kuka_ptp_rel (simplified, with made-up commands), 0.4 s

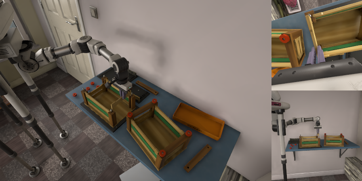R joints -3 100 87 76 81 95 77, 728 -352 189, 0 0 -100, -49 87 0, 7. Torso joints 621. Base. Camera 581 -984 873, 24 67 -70, 94 -33 1

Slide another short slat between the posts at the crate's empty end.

PTP_REL {A1 -0.04, A2 -0.89, A3 0.75, A4 0.52, A5 0.69, A6 -0.98, A7 -0.30}
GRIP(0.0)
